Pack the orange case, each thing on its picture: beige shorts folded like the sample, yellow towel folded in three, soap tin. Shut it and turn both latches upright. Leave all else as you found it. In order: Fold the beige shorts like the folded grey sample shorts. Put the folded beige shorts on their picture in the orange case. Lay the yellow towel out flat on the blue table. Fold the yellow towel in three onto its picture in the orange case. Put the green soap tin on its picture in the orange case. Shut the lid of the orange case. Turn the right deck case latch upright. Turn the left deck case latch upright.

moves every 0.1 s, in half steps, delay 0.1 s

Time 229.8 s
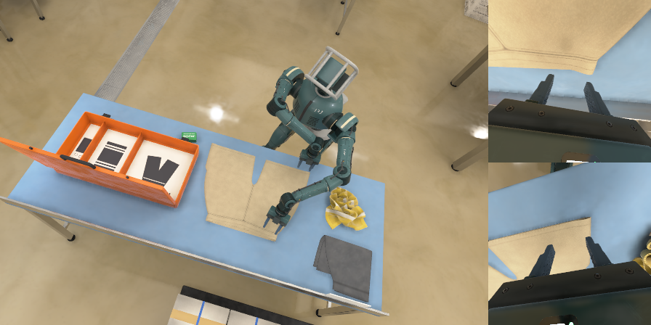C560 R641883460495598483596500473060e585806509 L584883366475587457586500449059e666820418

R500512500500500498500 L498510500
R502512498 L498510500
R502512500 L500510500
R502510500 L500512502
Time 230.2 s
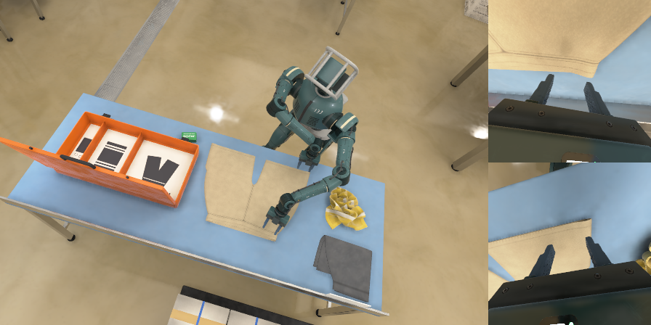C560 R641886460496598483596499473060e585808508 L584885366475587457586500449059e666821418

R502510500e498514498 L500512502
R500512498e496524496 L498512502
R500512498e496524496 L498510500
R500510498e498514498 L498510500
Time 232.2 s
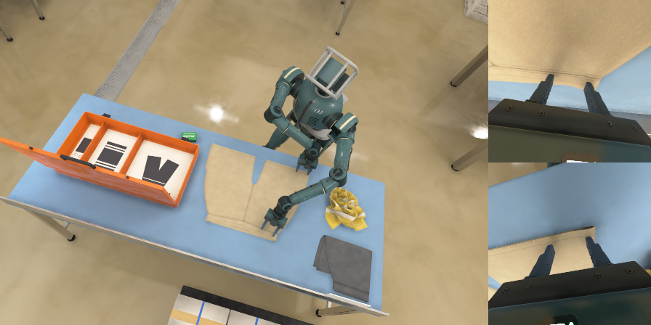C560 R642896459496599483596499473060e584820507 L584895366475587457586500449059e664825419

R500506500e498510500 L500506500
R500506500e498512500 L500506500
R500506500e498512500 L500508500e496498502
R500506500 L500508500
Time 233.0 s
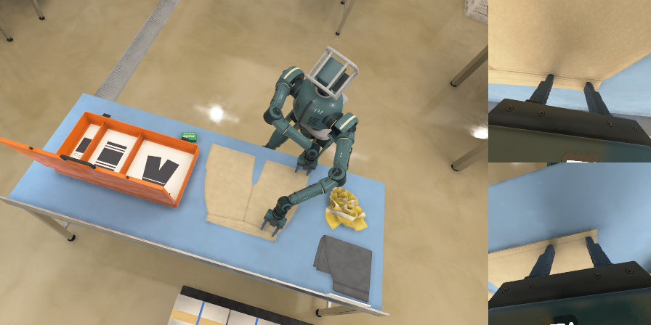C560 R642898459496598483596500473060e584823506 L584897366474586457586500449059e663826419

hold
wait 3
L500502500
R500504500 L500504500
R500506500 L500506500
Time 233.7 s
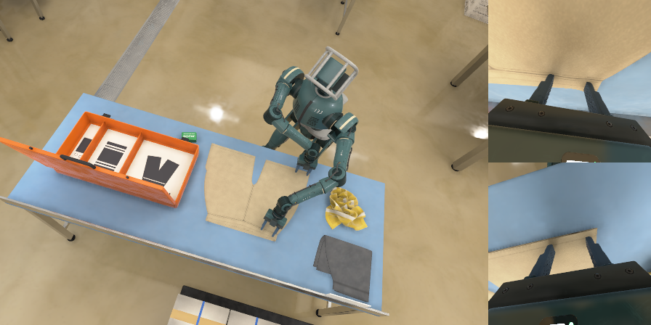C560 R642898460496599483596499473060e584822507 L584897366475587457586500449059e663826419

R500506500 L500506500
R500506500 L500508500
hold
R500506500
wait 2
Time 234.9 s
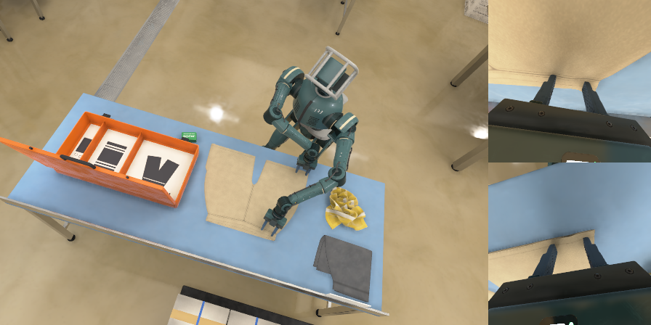C560 R641898460495598483596500473050e583823507 L583897367474586457586500449050e663826419

R494506502 L496510502
R494506502502500500495 L496508502500500500495
R494506502 L494508502
R494506500500500498495 L494508502502500500494
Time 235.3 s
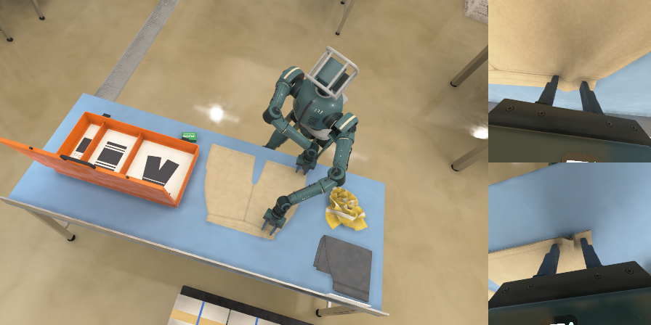C560 R640898460495598483596500473040e582822507 L582897367474586457586500449040e662826419

R492506501 L494508504502500500500
R492506501500500500495 L496510502500500500495
R492506503 L494508502
R494506502502500500495 L494508502502500498495
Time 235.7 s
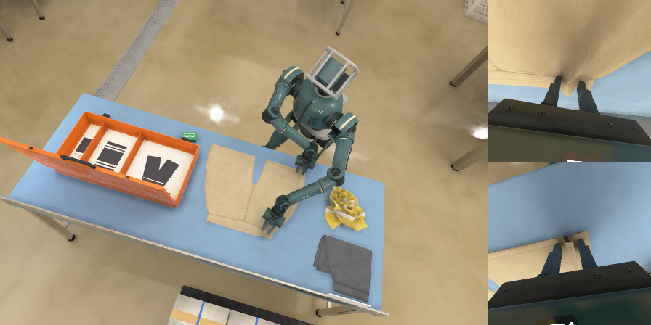C560 R639898460496598483596499473030e581822507 L581897368474586457586500449030e661826420

R494506502 L494510504
R494506502500500500494 L496510502500500500495
R492506503 L496508502
R492506501500500500495 L496508502502500500494
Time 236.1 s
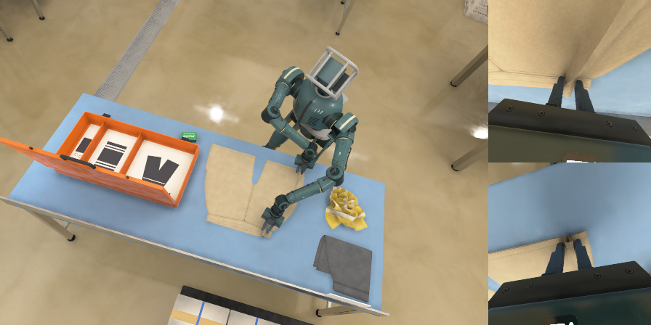C560 R638898461496598483596499473020e580822508 L580897368474586457586500449021e660826420

R492506501 L494510502
R492508503502500500494 L496510502500500500495
R492506503 L494508502
R492506503502500500495 L494508502502500498497
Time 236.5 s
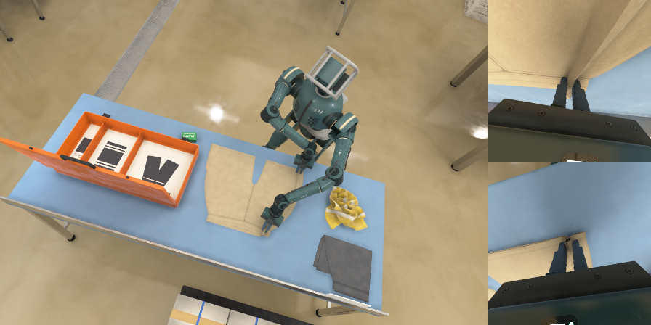C560 R637898461496598483596499473013e579822508 L579897369474586457586500449011e660827420

R492508501 L494510504
R492506501500500500495 L494510504
R492506503500500502495
R492508503 L496508502
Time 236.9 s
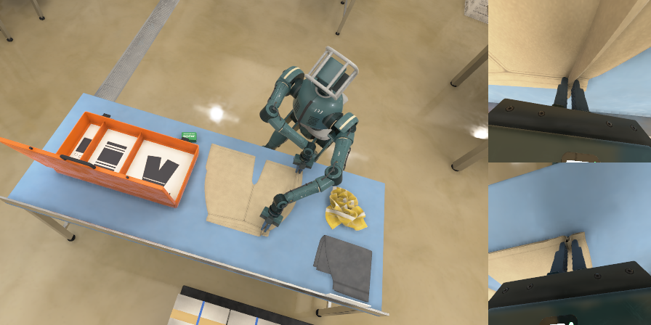C560 R636898461496598483596499473009e578822509 L578897369475587457586500449009e659827421

hold
R496506500
L498510502
hold
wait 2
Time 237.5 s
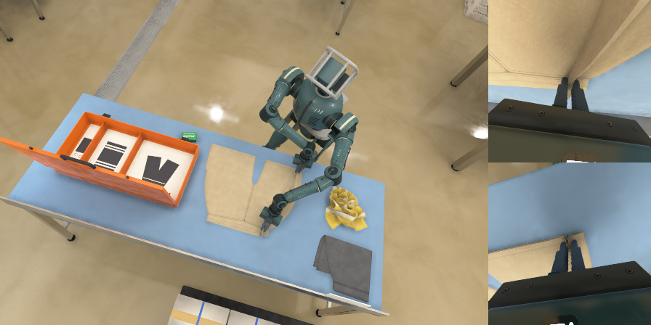C560 R636898461496598483596499473007e578822509 L578897370475587457586500449009e658827421

hold
R494500500 L498506502
R492490501 L496502502
R492478501 L496498502
R492466503 L496492502
R490456503 L494484500500502502500
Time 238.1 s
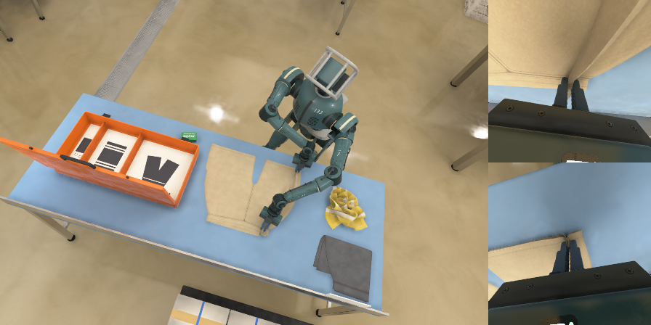C560 R635896461496598483596500473005e577820510 L578896370475587457586500449009e658827421

R486452503 L492480501
R482450503502500502500 L492480503
R482452503 L492482503
R480452503 L492484503
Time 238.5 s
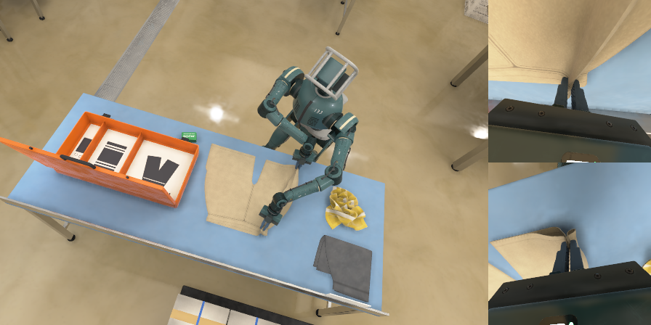C560 R632886462495599483596500473005e574815512 L576893370474587457586500448009e658825421

R478452504 L490484503
R476452504 L490482503
R474454504 L490482503
R472456506 L490484503
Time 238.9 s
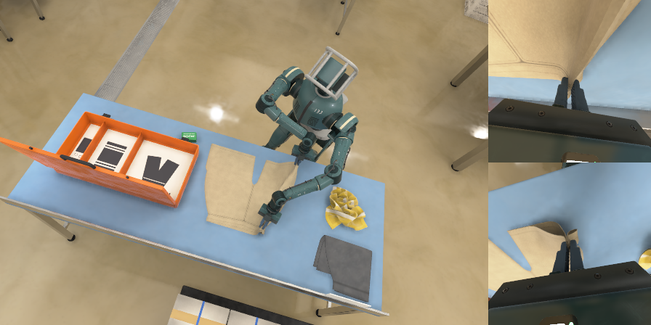C560 R627875463495599484596501473005e570810515 L575889371474587458586500449008e657824421

R470458506 L488484503
R464462508 L488484503
R463464509 L488484503
R461464509 L488484503
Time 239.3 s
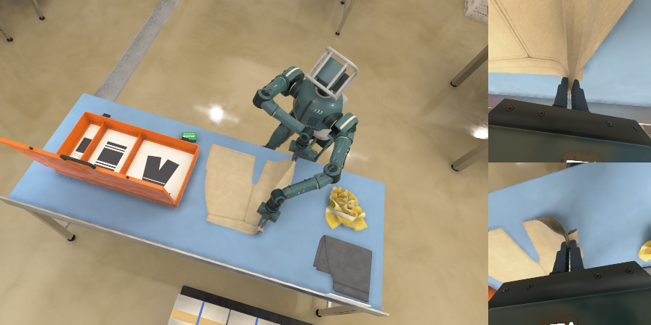C560 R621866464495599484596500473005e565805520 L572885372474587458586500448008e655823422

R461466509 L488484503
R464470508 L490486503
R470474508 L492488503
R476480506 L494492500
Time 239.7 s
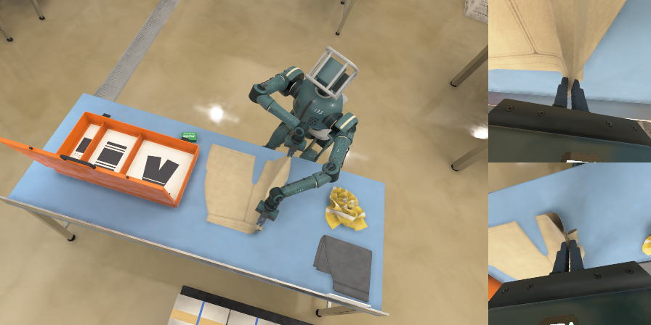C560 R612859466495599484596500473005e560803526 L570882373474587457586500448008e653822423

R484486503 L494494500
R492492501
R498498500
hold
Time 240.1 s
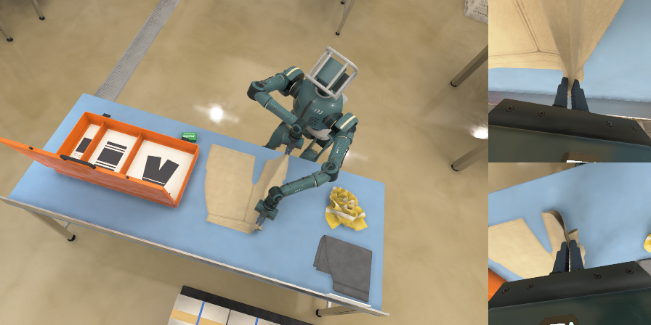C560 R609855467495599484596500473005e558801528 L569881373474587458586500448008e652821424

hold
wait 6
B503496500
B507489500
B512482500
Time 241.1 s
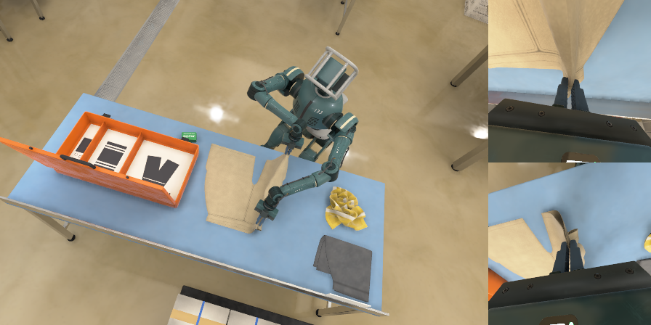C560 R608855467495599484596501473005e557802528 L568881373474587458586500448008e652821424

B517476500
B520471501
R498500500 L498500500 B522468501
B523467500
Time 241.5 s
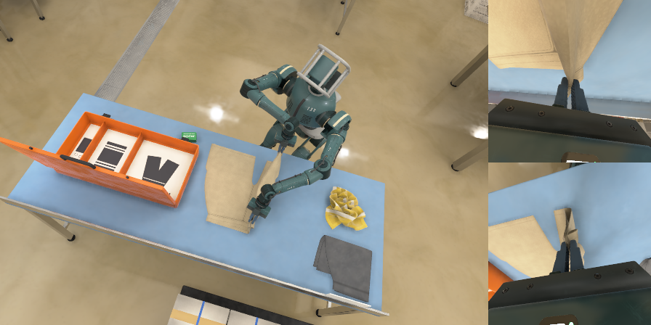C560 R597856470495599484596501474005e546801531 L557881376474587458586500449008e640821427

B523467500
B522468500
B519471500
B516476500
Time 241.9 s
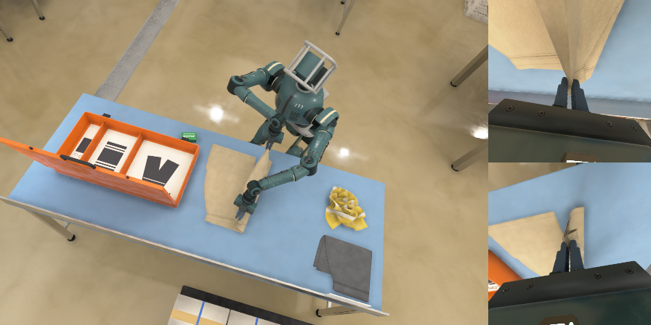C560 R580856474495599484596500474005e529801535 L540881380474587457586500449008e623821431

B512482501
B508489501
B503496500
hold
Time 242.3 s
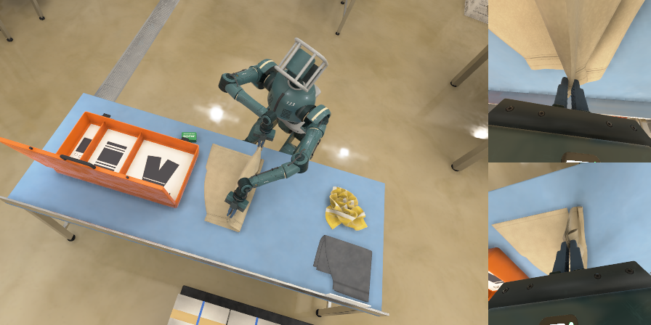C560 R570856477495599484596500474005e519802538 L530881382474587457586500449008e614821434

hold
hold
hold
hold
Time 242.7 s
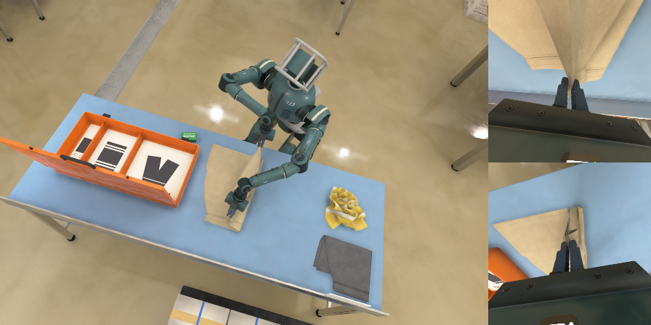C560 R570856477495599484596500474005e519802538 L530881382474587457586500449008e614821434

hold
hold
hold
hold
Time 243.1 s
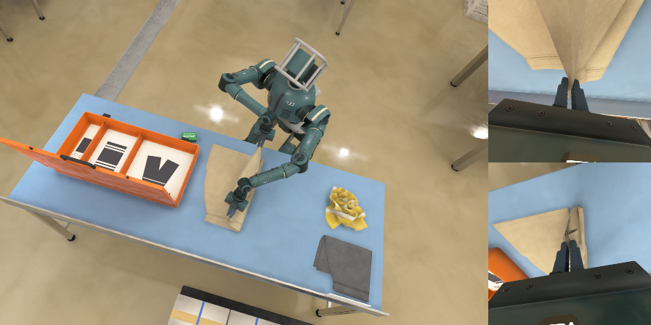C560 R570856477495599484596501474005e519802538 L530881382474587457586500449008e614821434

hold
hold
hold
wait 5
R494502502
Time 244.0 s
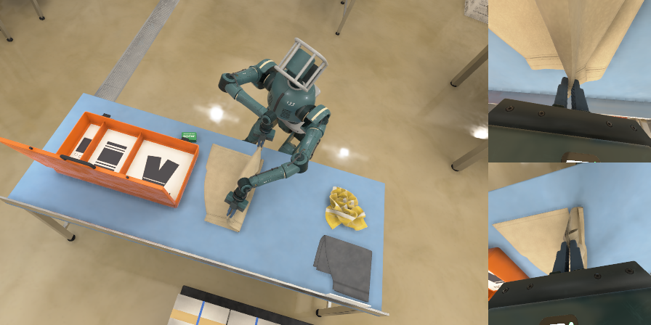C560 R570856477495599484596501474005e519801538 L530881382474587457586500449008e614821434

R484506505 L498502500
R474512508 L496506502498500500500
R467514510 L494508502
R461516513 L494508502498500502500
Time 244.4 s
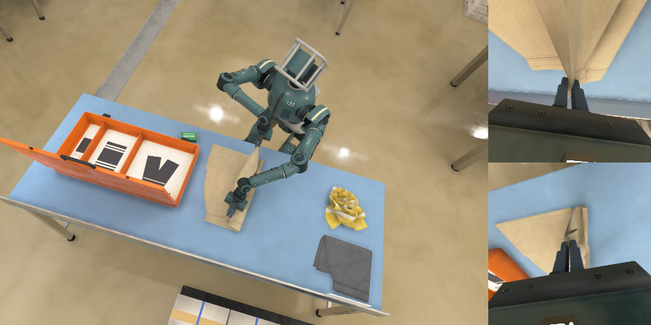C560 R566857478495599484596500474005e517803540 L530882383474586457586500449008e613822434

R457518515 L494508502
R455520515 L494510502498500500500
R455520515 L492510503496500500500
R453520515 L492510503
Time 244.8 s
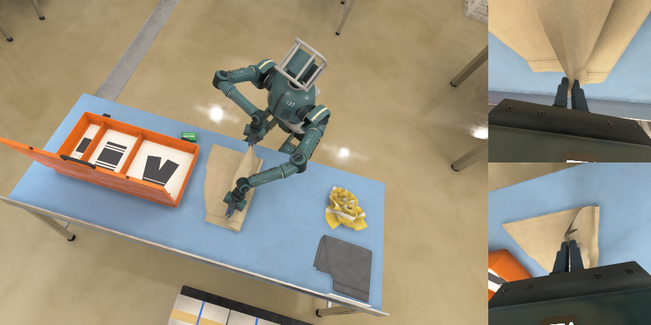C560 R557861481495599484596500474005e511806546 L528883383474586456586500449008e612823434

R453522515 L492510503498500502500
R455524515500502500500 L494508500
R457524515 L494510502
R461526515 L494510502
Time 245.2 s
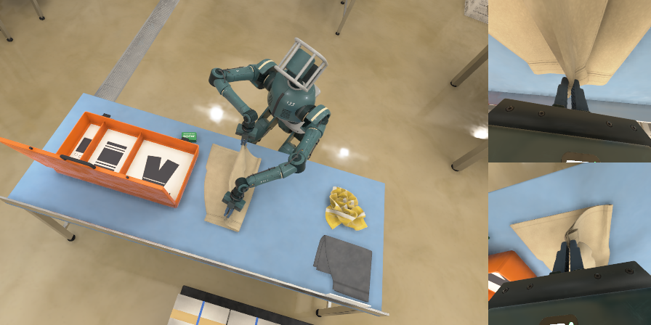C560 R547866485495599484596500473005e506809553 L527886384473585454586500449008e611824435

R463530513 L494510502
R463534511 L494510502
R465536510 L492510503
R465538510 L492510503
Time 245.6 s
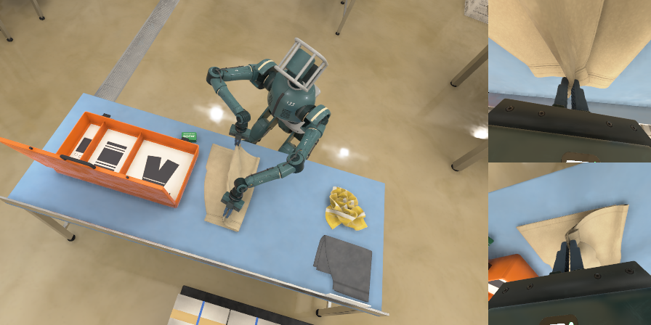C560 R539873487495599484596500473005e502813559 L526888384473585454586500449008e610825436

R467538510 L494510502
R469538510 L494510502
R469540510 L494512502
R468542508 L494512502
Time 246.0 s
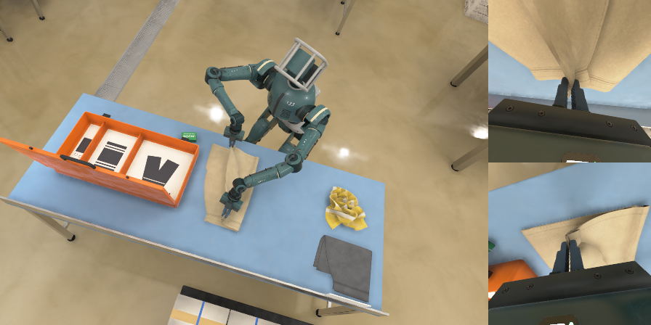C560 R532882490495599484596500473005e500818564 L524890385473585455586500449008e608827437

R472540508 L494510500
R476538508 L494508500
R482534505e497512508 L496508502
R486526503e498508504 L498506502
